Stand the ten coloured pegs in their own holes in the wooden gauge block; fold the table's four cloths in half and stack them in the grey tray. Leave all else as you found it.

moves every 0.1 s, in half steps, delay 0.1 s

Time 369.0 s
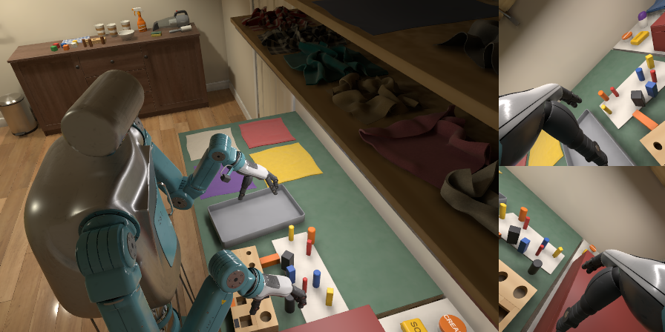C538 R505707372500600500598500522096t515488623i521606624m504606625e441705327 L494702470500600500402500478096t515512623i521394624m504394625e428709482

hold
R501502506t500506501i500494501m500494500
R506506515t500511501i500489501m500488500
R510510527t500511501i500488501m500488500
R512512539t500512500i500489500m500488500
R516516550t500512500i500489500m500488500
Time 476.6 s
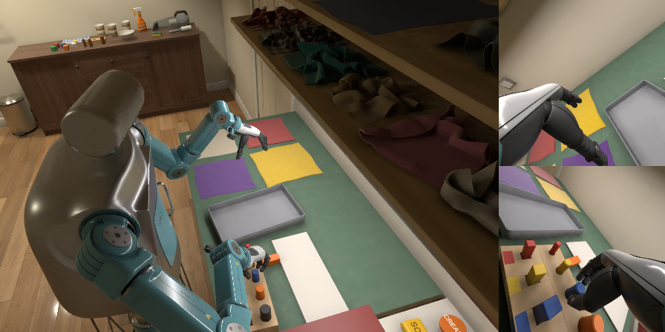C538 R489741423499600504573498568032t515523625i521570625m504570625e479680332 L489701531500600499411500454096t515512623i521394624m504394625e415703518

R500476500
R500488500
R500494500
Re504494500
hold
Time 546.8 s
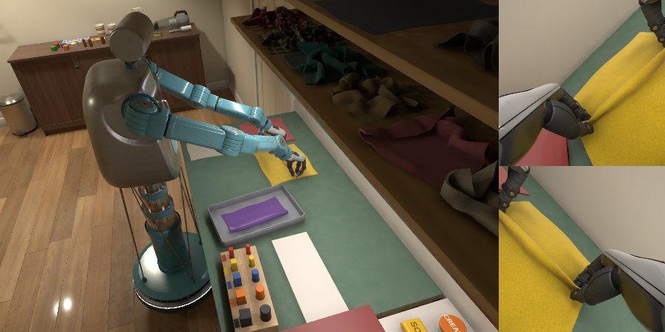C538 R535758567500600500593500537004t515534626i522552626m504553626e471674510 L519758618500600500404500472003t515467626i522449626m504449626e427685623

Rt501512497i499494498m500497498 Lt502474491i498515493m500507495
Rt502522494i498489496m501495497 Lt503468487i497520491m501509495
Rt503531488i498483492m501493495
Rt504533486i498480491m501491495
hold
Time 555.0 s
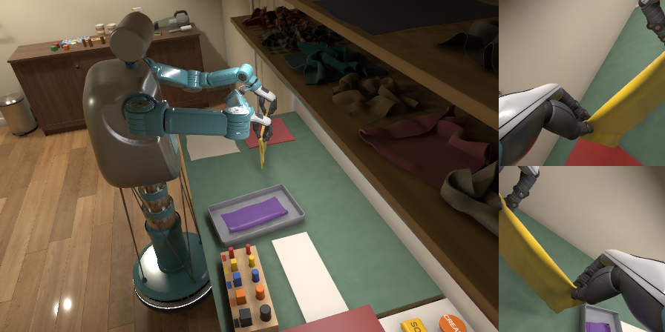C538 R499713574501600500600499499001t514535625i521551626m505552626e479652502 L507713628500600500402500519000t515466625i522450626m505450625e417679655

R474498519500516500500 L506496511500518500500
R479498516500512500500 L505498509500514500500
R485498510 L501500506500510500500t503469487
R491498505500502500500 L500500504
hold
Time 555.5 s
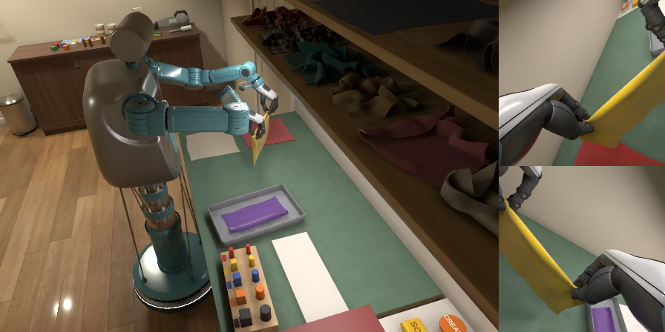C538 R492713579501600500599499487001t513535625i521551626m505552626e478653510 L509713630500600500406500534000t516466625i522450626m504451625e418677656

hold
hold
hold
B500500496
B500500487
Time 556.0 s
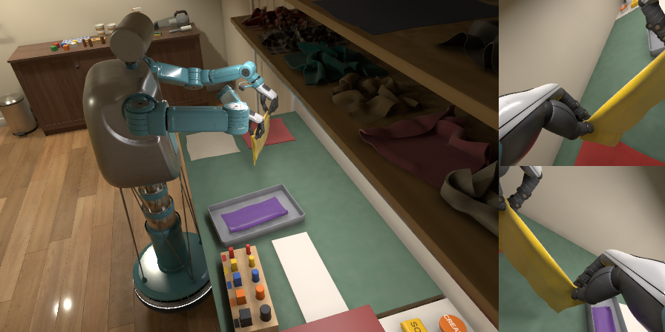C538 R492713579501600500599499487001t513535625i521551626m505552626e478653511 L509713631500600500406500534000t516466625i522450626m504451625e418677656

B500500476
B499500465
B499500456
B499500447
B499501440
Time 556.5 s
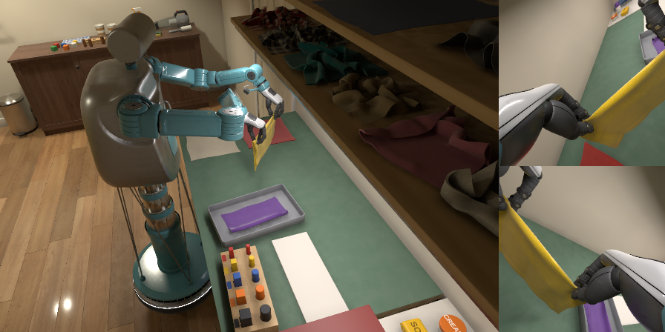C538 R494713567501600500597499476001t513535625i521550626m505552626e473653500 L516713616500600500410500544000t516466625i522450626m504451625e428677651

B499501433
R500500500 B499500428
B499500425
B498500423
B498500421
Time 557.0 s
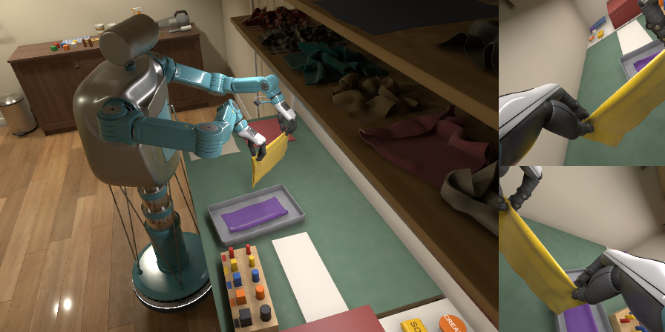C538 R493713535501600500588499452000t513536625i521550626m505552626e455653477 L527713577500600500424500565000t516466625i522450626m504451625e451677633

B499501422
B499501425
B499500429
Rt506531487 B499500434
B499500441
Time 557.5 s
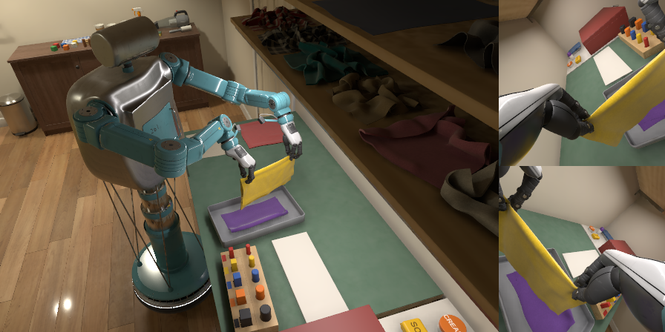C538 R483713502501600500570499429000t512536625i521550625m505552626e430653456 L527713532500600500446500584000t517466625i522450626m504451625e471677608

B499500448
B499500457
B499501467
B500501478
B500500488
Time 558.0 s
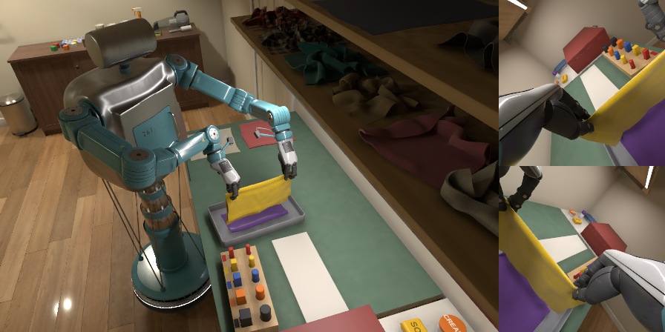C538 R471713482501600500556499417000t511536625i521550625m505552626e411653447 L520713504500600500463500593000t517465625i522450626m504452625e479677589

hold
R499500498501502502500
hold
R500500500500500500500
hold
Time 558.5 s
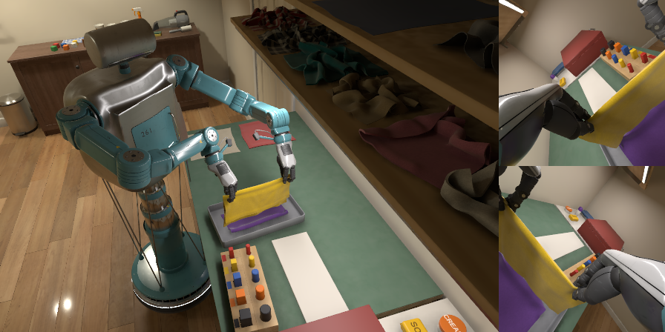C538 R470713480500600500554500416000t511536625i521550625m505552626e409653447 L519713501500600500464500593000t517465625i522450626m504452625e480677587

hold
R500500500
L500500500
hold
hold
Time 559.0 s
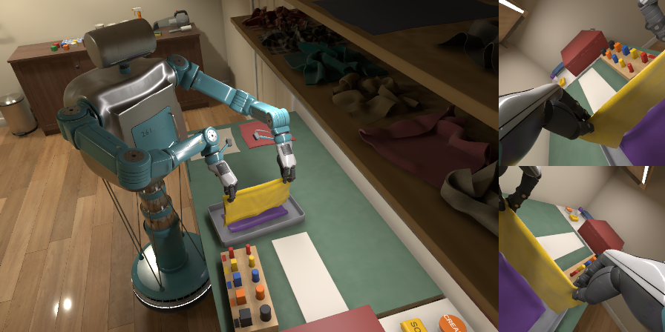C538 R470713480500600500554500416000t511536625i521550625m505552626e409653447 L520713501500600500464500593000t517465625i522450626m504452625e480677587

hold
hold
hold
hold
R501502497 L502504499
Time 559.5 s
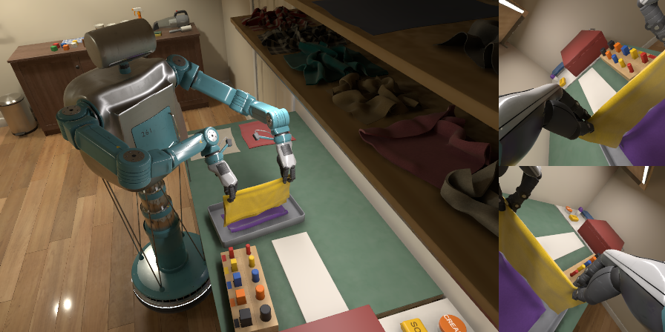C538 R470713480500600500554500416000t511536625i521550625m505552626e409653447 L519713501500600500464500593000t517465625i522450626m504452625e480677587

R502506495 L503508496
R502512492 L505512493
R504516491 L506514490
R506518490 L506516490
R505516488 L506516490
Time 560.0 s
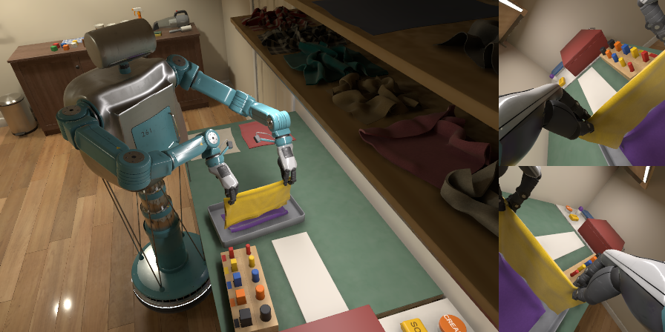C538 R470715479500600500554500416000t511536625i521550625m505552626e408654447 L520715500500600500465500594000t517465625i522450626m504452625e479677585

R503516489 L506516490
R504516491 L506516490
R504518491 L507516492
R504518491 L507516492
R502518495 L503518494
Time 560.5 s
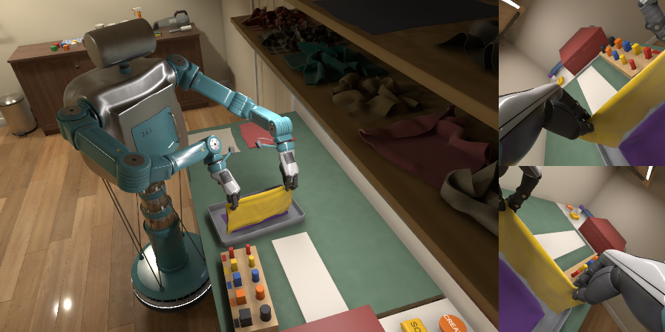C538 R472719476500600500554500416000t511536625i521550625m505552626e407656447 L522719497500600500464500593000t517465625i522450626m504452625e478677581

R499520498 L502520499
R499520503 L501520502
R499518503 L499520503
R497516506 L498516508
R493512513 L494514515
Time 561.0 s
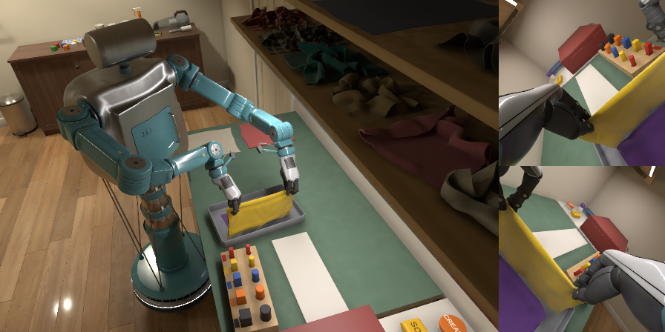C538 R472724476500600500554500416000t511536625i521550625m505552626e407659447 L522724497500600500464500593000t517465625i522450626m504452625e477679580

R493510517 L493510517
R493510517 L493510517
R493510513 L495510512
R495510507e505500504 L498510508
R499510498501500502500 L502510499
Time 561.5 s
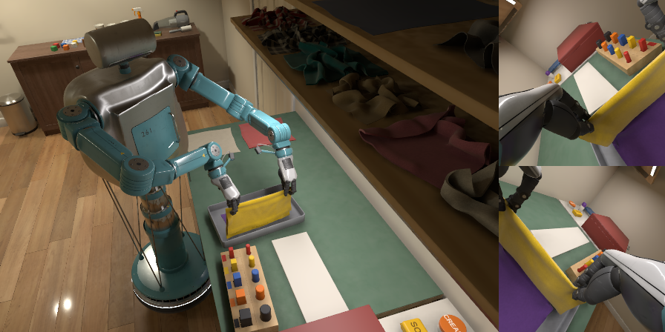C538 R471727479500600500554500416000t511536625i521550625m505552626e408661449 L520728500500600500464500593000t517465625i522450626m504452625e476682585

R505510488 L506510490
R506510485 L506508485
R503508489 L504506491
L503502496
L502500499
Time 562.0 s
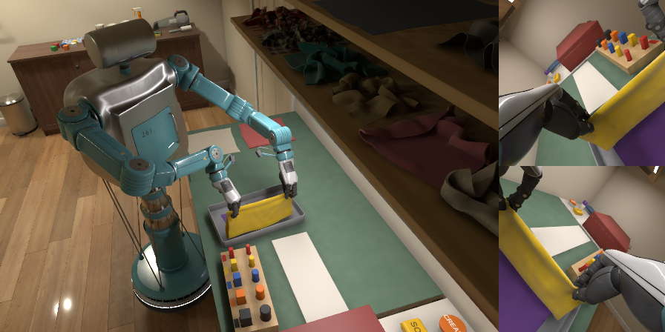C538 R471730478500600500554500416000t511536625i521550625m505552626e408661449 L521730499500600500465500593000t517465625i522450626m504452625e476682582

R499500498
hold
hold
hold
hold
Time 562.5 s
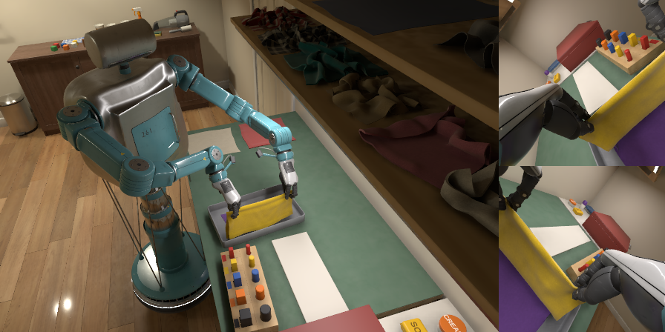C538 R471730477500600500554500416000t511536625i521550625m505552626e408662449 L521730498500600500464500593000t517465625i522450626m504452625e476682582

hold
hold
R498502505 L498502505
R495504512 L495506512
R492508518 L493510520
